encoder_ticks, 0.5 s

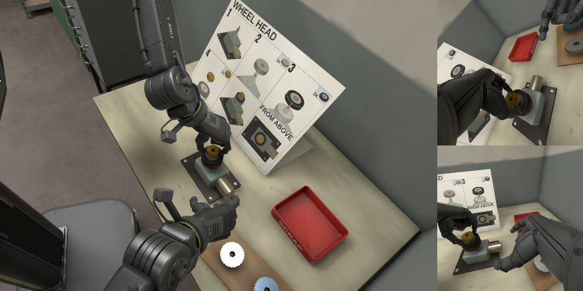R joints 14 65 -34 127 43 -38 80, 466 -170 944, 11 70 -71, 99 -16 0, 45, tips 12 0 104, 13 79 105, 5 37 62, -8 34 55, -18 33 50. L joints 99 13 -120 104 51 -56 94, 497 -42 917, -2 1 -100, -95 30 2, 20, tips 12 -17 104, 12 -61 105, 6 -37 53, -8 -36 47, -18 -35 43. Torso joints 741. Base. Camera 374 -377 1458, 21 53 -82, 96 -25 9
2213,2788,1666,3493,2534,1619,2963,45,12,0,104,13,79,105,5,37,62,-8,34,55,-18,33,50,3180,2191,684,3234,2623,1408,3117,20,12,-17,104,12,-61,105,6,-37,53,-8,-36,47,-18,-35,43,741,0,0,2048

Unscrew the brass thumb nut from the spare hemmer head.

2213,2788,1666,3493,2534,1619,2963,45,12,0,104,13,79,105,5,37,62,-8,34,55,-17,33,49,3230,2240,595,3147,3095,1829,2199,21,13,-16,104,13,-62,105,6,-37,62,-8,-34,55,-18,-34,49,741,0,0,2048
